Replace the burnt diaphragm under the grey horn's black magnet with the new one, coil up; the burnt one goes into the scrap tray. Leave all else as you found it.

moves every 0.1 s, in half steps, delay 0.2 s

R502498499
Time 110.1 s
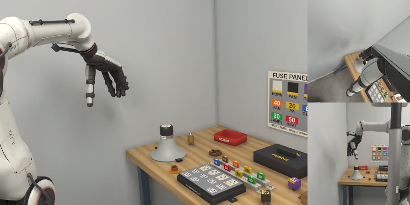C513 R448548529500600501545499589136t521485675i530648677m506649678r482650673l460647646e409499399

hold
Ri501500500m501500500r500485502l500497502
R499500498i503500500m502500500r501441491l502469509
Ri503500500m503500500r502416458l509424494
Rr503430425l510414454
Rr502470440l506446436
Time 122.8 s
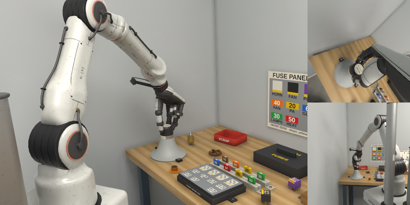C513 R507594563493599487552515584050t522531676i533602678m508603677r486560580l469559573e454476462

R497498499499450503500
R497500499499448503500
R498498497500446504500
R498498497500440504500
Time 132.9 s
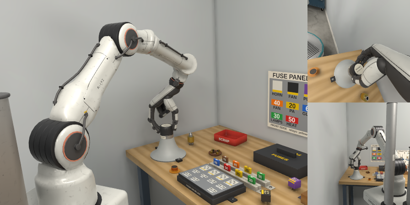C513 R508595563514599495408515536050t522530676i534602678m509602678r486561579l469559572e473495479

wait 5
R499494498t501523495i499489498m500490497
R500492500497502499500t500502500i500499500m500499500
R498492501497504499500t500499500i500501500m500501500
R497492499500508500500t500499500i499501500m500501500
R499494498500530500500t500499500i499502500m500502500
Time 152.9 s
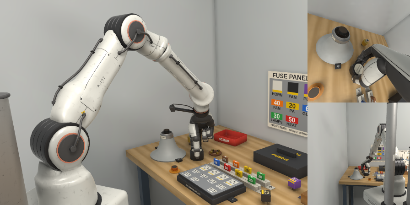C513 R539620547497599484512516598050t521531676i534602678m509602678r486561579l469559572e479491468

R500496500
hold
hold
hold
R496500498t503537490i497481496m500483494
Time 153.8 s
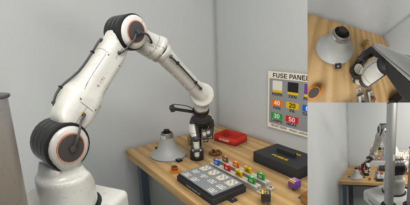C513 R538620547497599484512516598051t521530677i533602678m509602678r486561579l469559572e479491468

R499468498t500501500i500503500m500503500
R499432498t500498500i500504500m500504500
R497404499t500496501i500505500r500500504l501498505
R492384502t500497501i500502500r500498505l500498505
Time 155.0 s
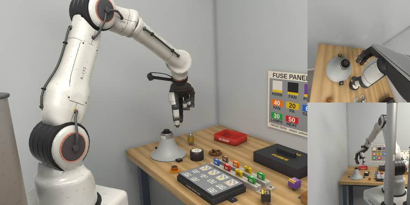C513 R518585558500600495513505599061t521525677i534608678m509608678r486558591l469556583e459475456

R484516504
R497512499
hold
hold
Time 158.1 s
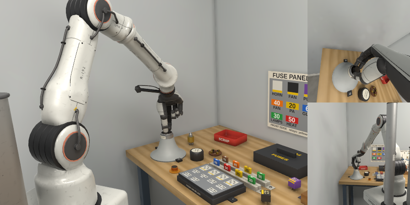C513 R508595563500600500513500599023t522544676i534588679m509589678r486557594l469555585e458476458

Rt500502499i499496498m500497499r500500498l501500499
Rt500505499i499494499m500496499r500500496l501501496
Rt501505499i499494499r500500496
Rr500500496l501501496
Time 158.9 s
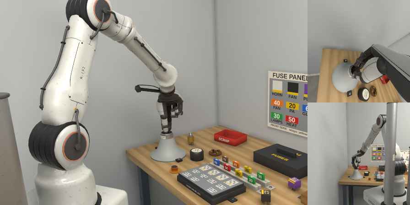C513 R508595563500600500513500599019t521546676i534586678m509588677r486557588l470557579e457476458

R558454518506492494500
R590472529508488491500r500501497l500501498
R608494533510486490500
R617500537512486489500
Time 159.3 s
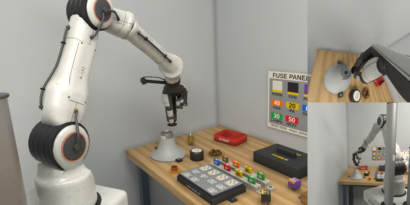C513 R517585566504600503509496600018t521546676i534585678m508587677r486558583l470557576e458476457

R617500537512486489500r500502499l500501499
R616498535514486488500
R618498534515486489500
R619500536515488489500
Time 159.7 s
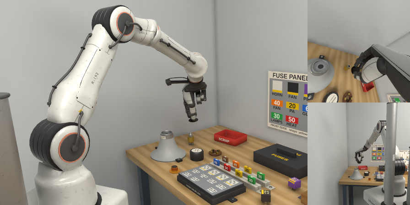C513 R542585574510599511497489599018t521546676i534585678m508587677r486559582l469559574e472485465

R614502534515488489500
R600502531515490489500
R589502528513490490500
R577516526511492491500
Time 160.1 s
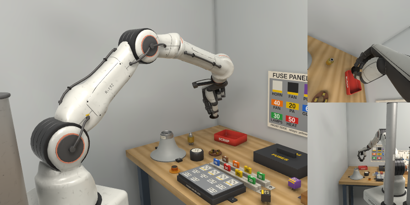C513 R567586582515597521486481597018t521546676i534585678m508587677r486560581l469559574e488501472

R567544522512494493500
R554562518510496494500
R534570511507496496500
R512566505
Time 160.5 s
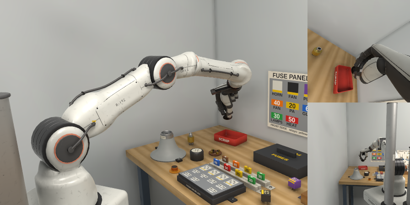C513 R583592588518594528480476595018t521546676i534585678m508587677r486560581l469559574e500522477

R502552499
R499530498
R497512499t500505499i500498500
Rt500504499m501499500r499500501l501499501
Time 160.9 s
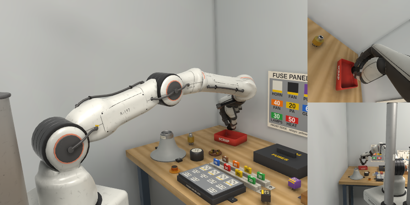C513 R587605589519594530478474594018t521546676i534585678m508587677r486560581l469559574e505536478

Rr499499502l501499502
Rr500499502
hold
hold
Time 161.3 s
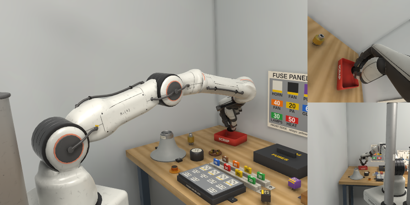C513 R587606589519593530478474594018t521547676i534585679m509587678r485559583l469558575e505536478

R497496499
hold
hold
R497498499
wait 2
R500512500
R501528502
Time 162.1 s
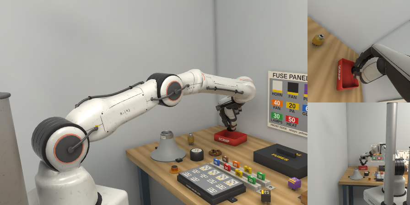C513 R587606589519593530478474594018t521547676i534585679m509587678r486559584l469558576e505536479

R501544502
R500546500501500497500
R499540498
R497526499
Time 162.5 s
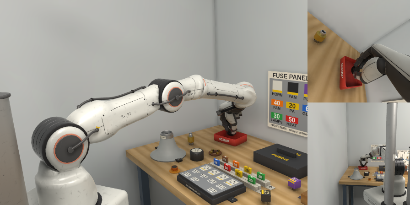C513 R587613590519593530478474594018t521547676i534585679m509587678r486559584l469558576e505541479

R499512498
hold
hold
hold
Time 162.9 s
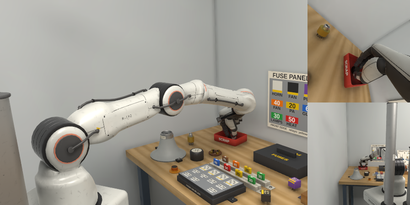C513 R587618590520593530478474594018t521547676i534585679m509588678r486559584l469558576e506544479

R497498499t500502500i500499500
R497498499500502500500t501500500i500500501m500499500
Rt500499500i500501500m500501500
R497494499t500498500i500502500m500502500
R497480499t500498500i500503499m500503500
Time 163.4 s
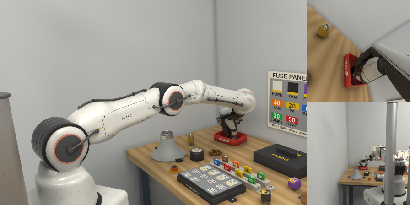C513 R587618590520593530478474594019t521546677i534586679m509588678r486559584l469558576e506544479

R496460498t500497500i500503500m500503500
R491428492500502500500t500496500i500507500m500504500r500499503l500499502
R484408484498506501500i500505500r500501505l501498506
R472420475496510505500t500498500r500500505
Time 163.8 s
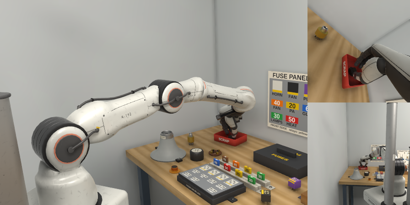C513 R587614590520593530479474594024t521544677i534589679m509591678r486559584l469558576e505541479

R458454466494512506500r499501504l501499505
R453474462494512506500r499500503
R451474459494514506500r500500503l500500503
R441482448492518509500r500499502
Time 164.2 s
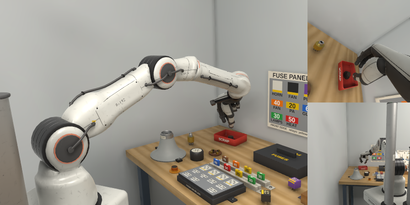C513 R582600585520594527486475596031t521541677i534593679m509593678r486559589l470556582e499519476

R428492437490522510500
R417498427489526513500r500499501
R411498420490530515500r500499501
R406498415491532517500
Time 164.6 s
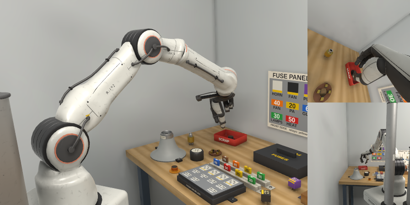C513 R570596574518596520501479598031t521540677i534593679m509593678r486559592l469556585e489499469

R404498412491532517500r500499501
R404498412489532518500
R403500410492532518500
R404500412495532519500
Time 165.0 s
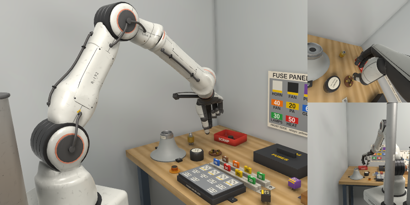C513 R550596555511599513526485595032t521540677i534593679m509593678r486557594l469556585e473482458

R403502410495532519500
R407504413495532519500
R410512413496532521500
R428524430497526515500
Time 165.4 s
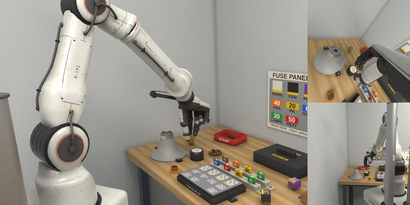C513 R529596536501600509550492586032t521540677i534594679m509593678r486557594l469556585e455471445

R462536462498514508500
R485546486498504505500
R493548492498502504500
R496540493
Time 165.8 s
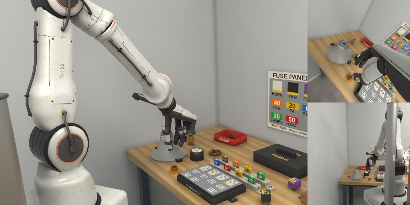C513 R513600522493599509566498575032t521540677i534593679m509593678r486557594l469556585e444468436

R498528497
hold
R500502500
hold
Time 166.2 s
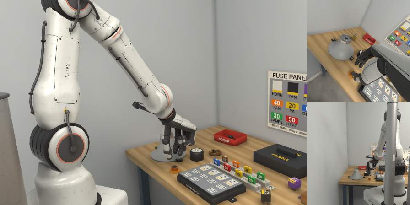C513 R512608521491599508567500574032t521540677i534593679m509593678r486557594l469556585e449469440

hold
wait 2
R502500499
hold
hold
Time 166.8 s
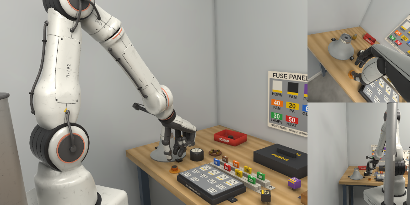C513 R512609521491599508567500574032t521540677i534593679m509593678r486557594l469556585e449469440

hold
R498510497
R499524494501500502500
R499538494
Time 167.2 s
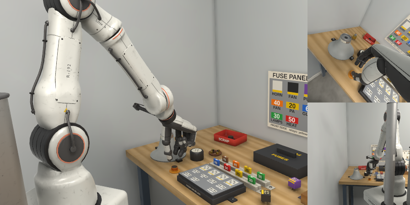C513 R512609521491599508567500574032t521540677i534593679m509593678r486557594l469556585e449469440

R500544496
R499540498
R500526500
R501512497
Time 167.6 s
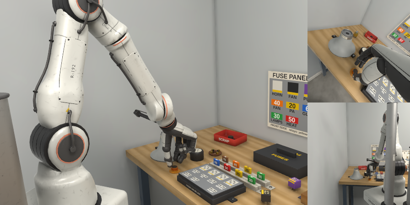C513 R512617520490599508567501575032t521540677i534593679m509593678r486557594l469556585e455471445

R501502497
hold
hold
Rt500504500i499493499m500495500
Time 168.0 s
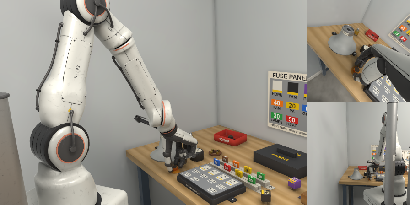C513 R512621520490599508567501575032t521540677i534593679m509593678r486557594l469556585e457472447

Rt500505500
Ri500494500m500495500
Rt500504500i500496500m500495500
Rt500504500i500495500m500495500
